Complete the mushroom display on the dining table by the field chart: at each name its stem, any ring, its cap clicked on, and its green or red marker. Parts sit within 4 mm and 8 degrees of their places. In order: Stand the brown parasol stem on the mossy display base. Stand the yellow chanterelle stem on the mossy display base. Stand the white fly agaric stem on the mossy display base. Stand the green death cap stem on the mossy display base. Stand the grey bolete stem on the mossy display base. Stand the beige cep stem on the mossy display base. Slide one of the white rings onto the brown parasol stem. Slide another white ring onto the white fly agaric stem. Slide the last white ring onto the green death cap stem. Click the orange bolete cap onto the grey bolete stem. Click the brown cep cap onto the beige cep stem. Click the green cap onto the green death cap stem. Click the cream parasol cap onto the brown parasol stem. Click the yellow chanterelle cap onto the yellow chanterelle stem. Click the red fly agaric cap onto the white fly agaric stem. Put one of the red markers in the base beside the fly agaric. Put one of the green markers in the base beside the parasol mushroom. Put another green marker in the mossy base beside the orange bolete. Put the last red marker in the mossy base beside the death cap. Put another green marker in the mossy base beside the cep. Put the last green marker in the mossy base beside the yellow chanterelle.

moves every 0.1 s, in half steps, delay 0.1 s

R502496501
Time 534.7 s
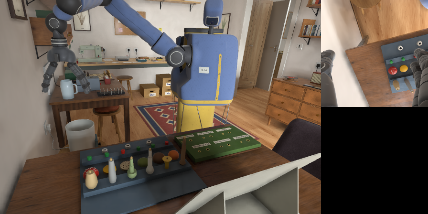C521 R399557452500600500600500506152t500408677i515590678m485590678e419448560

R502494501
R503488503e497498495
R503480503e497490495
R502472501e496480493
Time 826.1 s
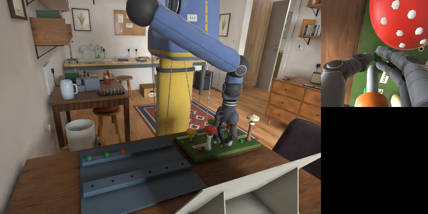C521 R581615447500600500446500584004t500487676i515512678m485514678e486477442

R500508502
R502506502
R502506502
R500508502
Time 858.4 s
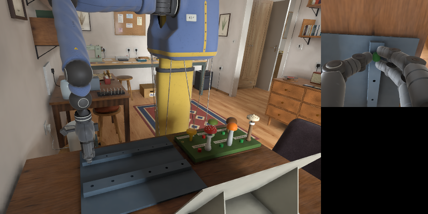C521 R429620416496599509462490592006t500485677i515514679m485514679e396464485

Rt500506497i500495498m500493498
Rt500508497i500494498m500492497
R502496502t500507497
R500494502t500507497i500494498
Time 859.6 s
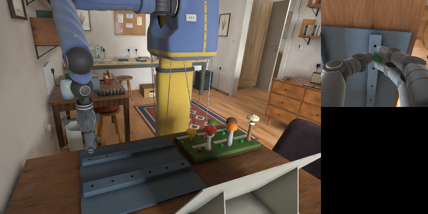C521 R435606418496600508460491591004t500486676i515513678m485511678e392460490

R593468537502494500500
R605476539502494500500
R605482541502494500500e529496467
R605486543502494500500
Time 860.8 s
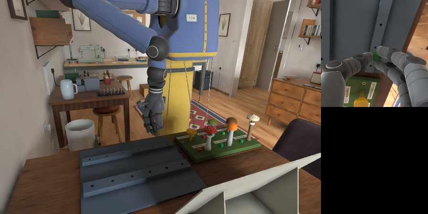C521 R502599442494600508446490584004t500486676i515513678m485511678e417461466

R605498539502494500500e577512450
R603506541500494500500e581516452
R601514541500494498500e583518456
R585528533500494498500
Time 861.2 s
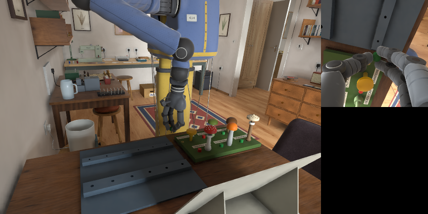C521 R524601450493599508442490581004t500486676i515513678m485511678e435464455

R567538526
R539546519
R520546509
R508536506
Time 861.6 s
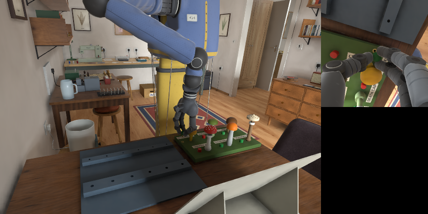C521 R534611454494599508441490580004t500486676i515513678m485511678e446471451

R506520506500498500500
R504506504
hold
hold
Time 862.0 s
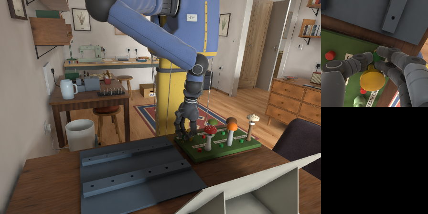C521 R535614454493599508440490580004t500486676i515513678m485511678e448473450

R500498502
R498500504
R496502508
R498504506
R500504504
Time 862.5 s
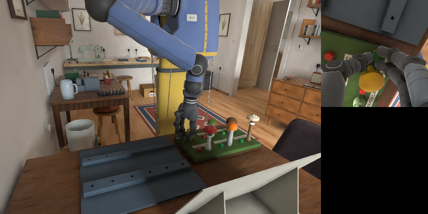C521 R534615455494599508440490580004t500486676i515513678m485511678e447474451

R502506502
R502508502
R500508502i500493497m500495498
R500508504
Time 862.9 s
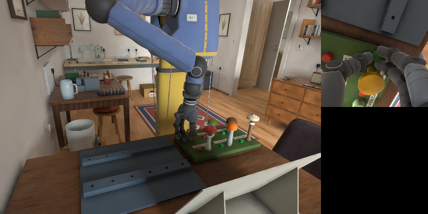C521 R534617455494599508440490580004t500486676i515513678m485511678e448475451

R500508504
R500508504t500505498i500494498m500496499
Rt500504498i500495498m500497499
hold
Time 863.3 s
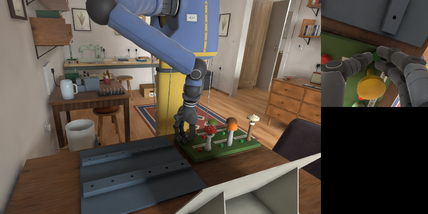C521 R534619455494599508440490580004t500486676i515513678m485511678e448476451

hold
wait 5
Rt500503499i500497499m500498499
Rt500501500i500499500m500499500
Rt500499500i500501500m500501500
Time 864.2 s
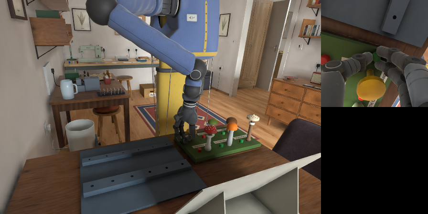C521 R534619455494599508440490580005t500485676i515513678m485511678e448476451

Rt500498500i500502500m500503500
Rt500496500i500504500m500504500
Rt500495500i500505500m500506500
Rt500494500i500506500m500508500
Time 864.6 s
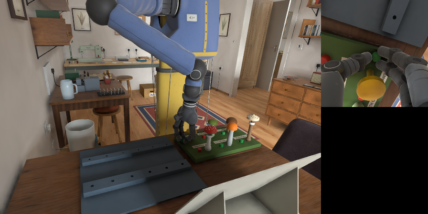C521 R534619455494599508440490580011t500482676i515517678m485515678e448476451

Rt500494500i500503500m500505500
Rt500494501
hold
hold
R502498502
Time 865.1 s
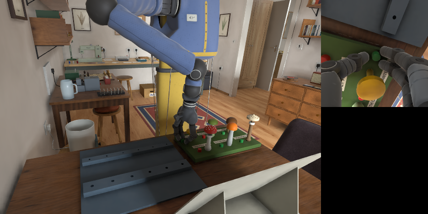C521 R534619455494599508440490580021t500477676i515520678m485520678e448476451

R502496502
R502488502
R500476502
R496458500t500502500
R492450498t500503500
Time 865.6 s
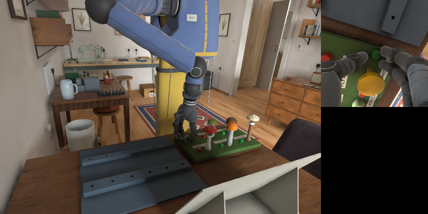C521 R534614455494599508440490580022t500475677i515520678m485520678e446473451

R492452498
R494460500t500502500
R498472500
R502482502
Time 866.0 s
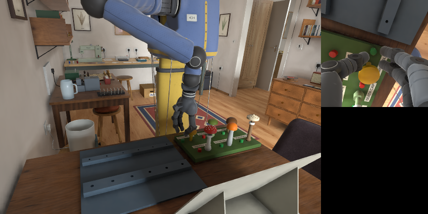C521 R532606454494600508440490580019t500478677i515520678m485520678e443469452

R502490502
hold
hold
R500496502t500499500i500501500
R500484504t500491500i500509500m500509500
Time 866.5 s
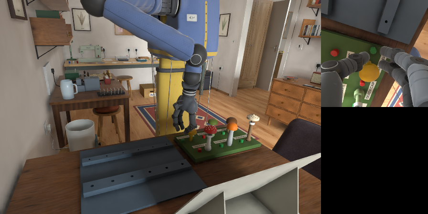C521 R532605454494599508440490580019t500479677i515520678m485520678e443469452

R500468504t500483500i500517500m500517500
R502444502t500476500i500524500m500524500e488468502
R502422502t500474500i500527500m500527500e482458505
R496404500t500480500i500521500m500521500e476452509
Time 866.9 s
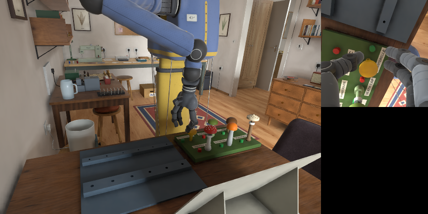C521 R532596454494600508440490580058t500459677i515539678m485539678e440462453

R488400496
R468412487
R447436480e443460530
R425462470e439452536
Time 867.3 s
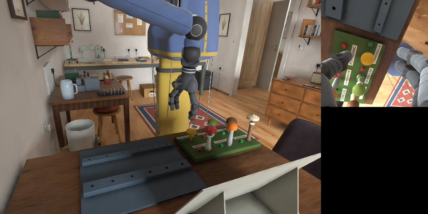C521 R527577452494600507440491580089t500443677i515555678m485555678e431452457

R417482466e433462540
R427492470e445486536
R445496480e455502529
R466496487e473502519
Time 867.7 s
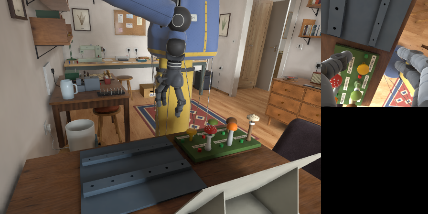C521 R511574445494599508440490580090t500443677i515555678m485555678e419447465

R480498493e480504513
Re492500504
R498498502
hold
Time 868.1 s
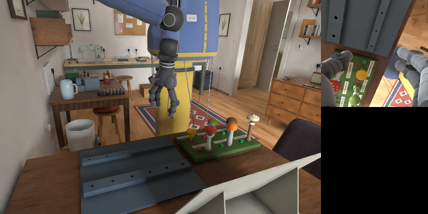C521 R507574443494599508440490580090t500443677i515555678m485555678e417447466

hold
hold
hold
hold
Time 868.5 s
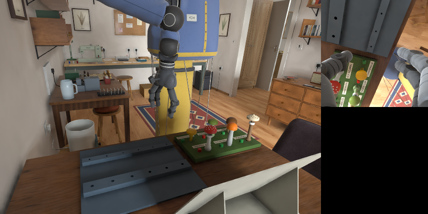C521 R506574443493599508440490580090t500443677i515555678m485555678e417447466

hold
hold
hold
hold
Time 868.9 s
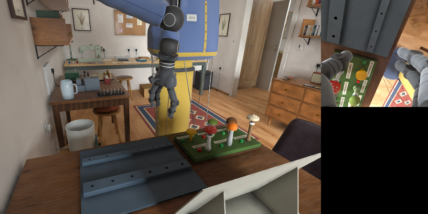C521 R506574443493599508440490580090t500443677i515555678m485555678e417447466

done
